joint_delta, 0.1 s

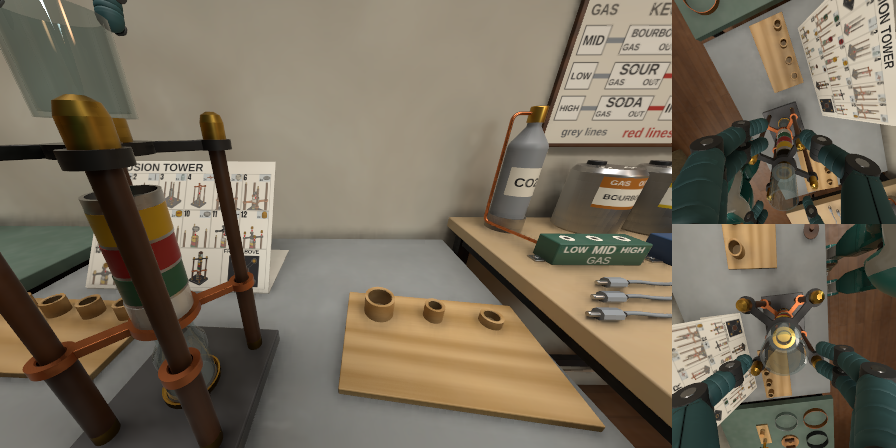R joints 129 2 -73 43 -67 101 76, 392 198 1167, 0 0 -100, -100 9 0, 69, tips 0 -44 145, 12 42 147, -12 43 147. L joints 118 80 -85 85 -67 106 7, 451 348 1202, 0 1 -100, 91 -41 -1, 34, tips 0 26 146, 12 -25 147, -12 -25 146. Torso joints 484. Base. Head 1 23. Camera 201 2 1076, 92 2 -39, 2 -100 0

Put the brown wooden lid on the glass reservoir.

R503521505525505506509488t500508500i500492500m500492500 L500500500500500500501499t500500500i500500500m500500500 B500500500
